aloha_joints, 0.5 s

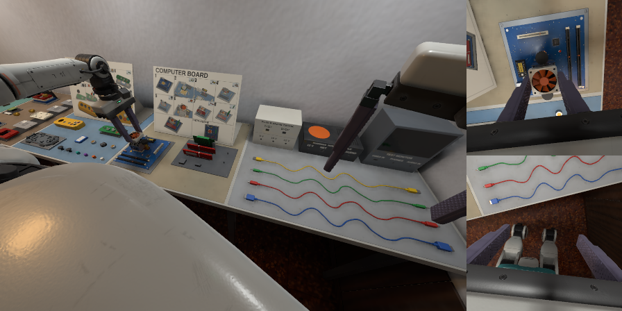R joints 122 21 -90 99 122 -97 80, 370 -46 297, 0 0 -100, 0 -100 0, 128. L joints 57 102 -67 77 -82 82 -92, 281 688 85, 0 1 -100, -93 -37 -1, 50. Torso joints 352. Head 38 46. Camera 133 49 495, 54 42 -73, 61 -79 0
[0.994, 1.776, -1.171, 1.347, -1.427, 1.428, -1.603, 0.39, 2.134, 0.371, -1.563, 1.725, 2.126, -1.692, 1.391, 1.00, 0.352, 0.659, 0.811]

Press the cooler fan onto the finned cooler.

[0.985, 1.775, -1.192, 1.346, -1.418, 1.400, -1.616, 0.31, 2.134, 0.371, -1.563, 1.725, 2.126, -1.692, 1.391, 1.00, 0.352, 0.657, 0.811]
